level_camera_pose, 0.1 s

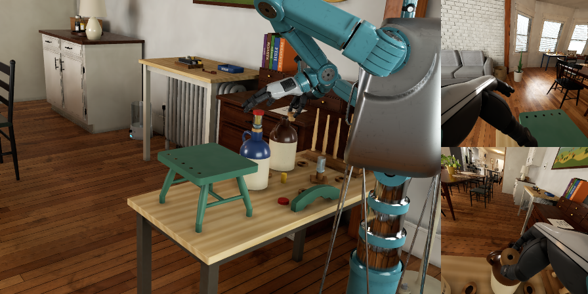R 345 485 1917, -45 88 -14, -30 0 95, 23, tips 15 19 124, 15 69 125, 6 45 63. L 135 324 1362, -55 70 46, 68 6 73, 96, tips 15 12 123, 21 -106 124, 4 -106 125. Base. Camera 763, 2 33 95, 100 -5 0
R586621729455588486470500595023t500500500i500500500m500500500 L534581590445570546568506573096t500500500i500500500m500500500 B500500500

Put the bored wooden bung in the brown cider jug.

R583618738455588486470500595007t501513497i502487497
